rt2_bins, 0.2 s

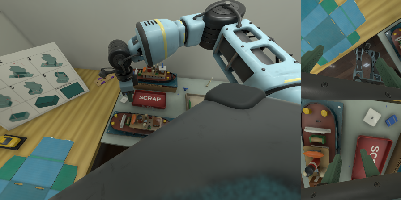R 476 -118 131, -1 0 -100, 94 -35 -1, 40. L 399 297 402, 0 0 -100, 0 -100 0, 110. Base. Head -32 54. Camera 169 -39 516, 49 -31 -81, -54 -84 0

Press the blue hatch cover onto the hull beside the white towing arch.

0 168 123 112 128 127 162 163 128 128 128 128 128 128 0 128 128 128 128 128
